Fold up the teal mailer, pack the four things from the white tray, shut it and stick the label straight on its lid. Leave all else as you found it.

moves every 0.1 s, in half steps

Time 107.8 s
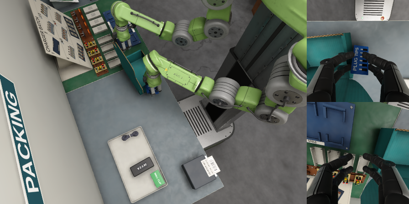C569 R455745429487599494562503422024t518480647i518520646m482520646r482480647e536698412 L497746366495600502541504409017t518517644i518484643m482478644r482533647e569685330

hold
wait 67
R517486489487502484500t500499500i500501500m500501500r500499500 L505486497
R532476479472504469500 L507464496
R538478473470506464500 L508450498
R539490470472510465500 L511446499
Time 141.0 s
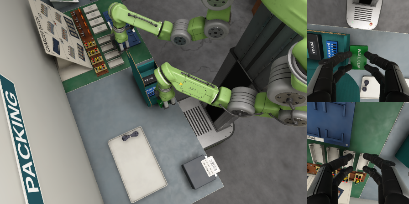C569 R452746427488599495563504422024t518480646i518520647m482520647r482480647e533697412 L512737347501600499547499412028t519523645i518478645m482478645r482525645e585684320

L453498602503516501500
L449502595503510501500
L456520575503506501500
L469538553
L483552532
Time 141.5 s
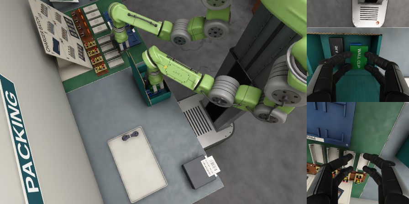C569 R452746427488599495563504422024t518480646i518520647m482520647r482480647e534697411 L500743367501600500541499409028t519523645i518478645m482478645r482525645e569683330

L492558518
L498556508
L499548503
L501538502
L503528501
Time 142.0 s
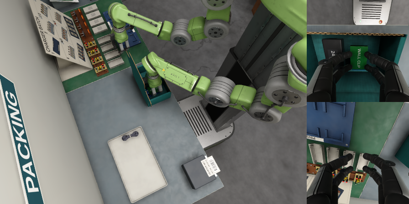C569 R452746427488599495563504422024t518480646i518520647m482520647r482480647e534697412 L499756369501600500541500409028t519523645i518478645m482478645r482525645e567688332

L502512499
hold
L504502498
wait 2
Lt500499500i500504499m500504499r500494499
L504500498t500506501i500495501m500495501r500502501
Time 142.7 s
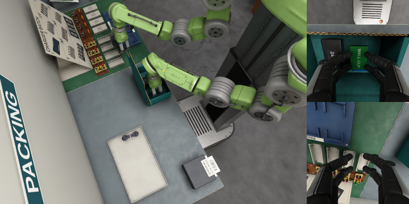C569 R452746427488599495563504422024t518480646i518520647m482520647r482480647e533697412 L499757369501600500541500409028t519523645i518478645m482478645r482525645e567688332

Lt500511501i500488501m500488501r500508501
L504496498t500512501i500486501m500487501r500510501
L505470497t500509501i500490501m500491501r500511501
L508438494t500503501i500496501r500506501
L514418479i500499500r500501500
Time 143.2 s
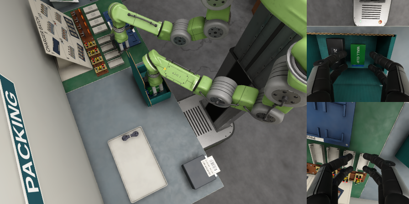C569 R452746427488599495563504422024t518480646i518520647m482520647r482480647e534697412 L500748368500600500541500409054t519535647i518465647m482466646r482536647e568686331

L521416464t500497500i500503500m500503500r500497500
L534444441t500494500i500505500m500505500r500491500
L546478421t500494499i500505500r500495500
L549494410499502498500t500494500i500505500m500505500r500495500
L545496406t500495500i500505500m500505500r500496500
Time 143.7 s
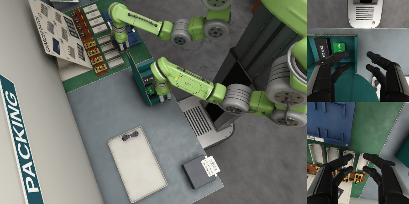C569 R452746427488599495563504422024t518480646i518520647m482520647r482480647e533697412 L510738349500600501540501408041t519528647i518471647m482471647r482529647e580684322

L533500401499504498500t500497499i500504499m500504499r500495499
L521502396499504498500t500493498i500510498m500510498r500489498
L506504392497504499500t500498500i500502500m500501500r500499500
L492504391497506499500t500496499i500505499m500505499r500496499
L467508404497506499500t500503501i500497501m500497501r500504501
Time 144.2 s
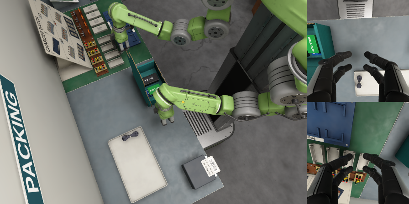C569 R452746427488599495563504422024t518480646i518520647m482520647r482480647e533697412 L511739321501600501536500407028t519522646i518478646m482478645r482522646e588685316

L444510421497506499500
L418512440498506501500
L401514451498506501500
L394514459498506501500
L393514464499504503500
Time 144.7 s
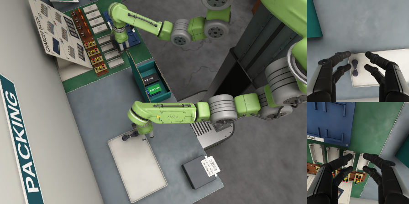C569 R452746427488599495563504422024t518480646i518520647m482520647r482480647e534697412 L486743307502600500531500405034t519525647i518475647m482475646r482525646e565685313

L402512469499504503500
L416510475499504503500
L440506482
L467502488
L486500494
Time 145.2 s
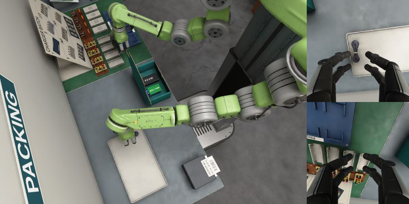C569 R452746427488599495563504422024t518480646i518520647m482520647r482480647e534697412 L469745302502600500529500404034t519525647i518475647m482475646r482525646e546680310

L497498499499502503500
hold
hold
L504530498500492500500
L506560499500486500500
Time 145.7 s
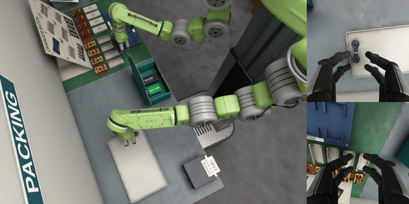C569 R452746427488599495563504422024t518480646i518520647m482520647r482480647e534697412 L469750302502600500532500405034t519525647i518475647m482475646r482525646e545680310

L508566498500486500500
L505554497501490502500
L504534498
L504514500
L505502497
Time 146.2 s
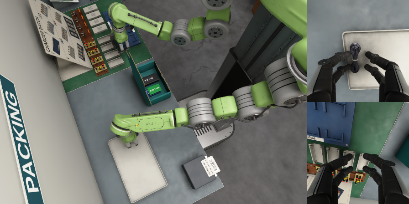C569 R452746427488599495563504422024t518480646i518520647m482520647r482480647e534697412 L470760302501600501537500407034t519525647i518475647m482475646r482525646e545684309

L507500492
L508498482
L511500478
L509500484
hold
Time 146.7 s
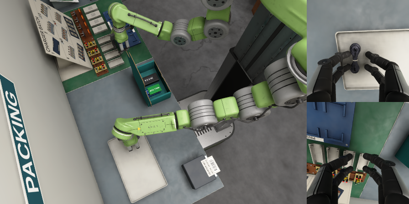C569 R452746427488599495563504422024t518480646i518520647m482520647r482480647e534697412 L471760298501600501537500407035t519525647i518475647m482475646r482525646e547685308

hold
hold
L499498507t500498500i500503500m500502500r500498500
L497498511498498501500t500495499i500508498m500507498r500492498
L498508508t500499500i500502500m500502500r500498500
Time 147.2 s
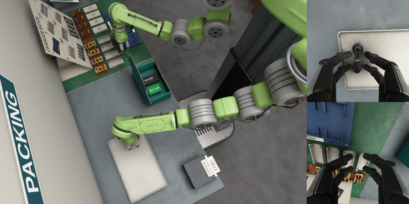C569 R452746427488599495563504422024t518480646i518520647m482520647r482480647e534697412 L471760300501600500538500408027t519522646i518479646m482478646r482521646e546685309

L501516502t500495498i500507498m500507498r500493498
Lt500497501i500502501m500502501r500498501
Li500503501m500503501r500497501
Lt500497501i500502501m500502501r500498501
Lt500495500i500504501m500503501r500496501
Lt500499500i500501500m500504500r500495500
